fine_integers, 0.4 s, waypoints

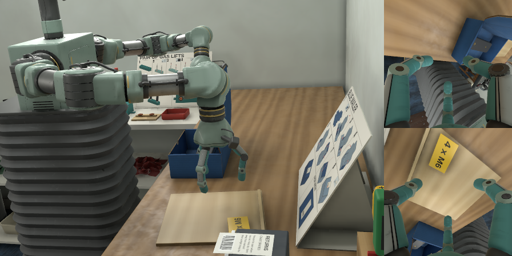R 592 -398 130, -1 1 -100, -99 -14 1, 101, tips 0 -58 147, 51 29 147, -51 29 146. L 450 269 172, 2 -50 -87, 76 -55 34, 62, tips 0 39 147, 34 -19 147, -33 -19 147. Base. Camera 759 -1398 583, -20 93 -30, 98 18 -9
59222,-39807,12990,-23670,20599,220,10086,0,-5849,14673,5052,2931,14657,-5062,2912,14646,44977,26927,17214,23964,11217,-2688,6155,0,3877,14682,3388,-1929,14661,-3333,-1942,14659,0,0,0

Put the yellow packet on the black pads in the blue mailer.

63751,-44051,9772,-23928,20370,28,10182,0,-5918,14665,5132,2912,14650,-5056,2971,14639,44958,26943,17222,23957,11212,-2690,6187,0,3895,14684,3386,-1943,14690,-3366,-1954,14665,13,-18,-2
